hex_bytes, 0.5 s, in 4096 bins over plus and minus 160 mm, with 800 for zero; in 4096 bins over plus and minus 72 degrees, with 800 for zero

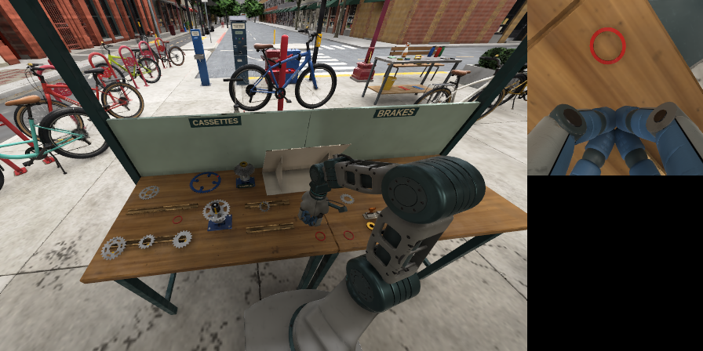R 194 633 424, 0 100 0, -97 0 -25, 2, tips 0 -10 159, 11 0 159, 0 11 159, -12 0 159. Base. Head -8 42. Camera 724, 0 67 74, 100 0 0

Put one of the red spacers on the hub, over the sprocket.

97E400897800800800B458006C17FA93B8008048009328076C7800804800800800800800
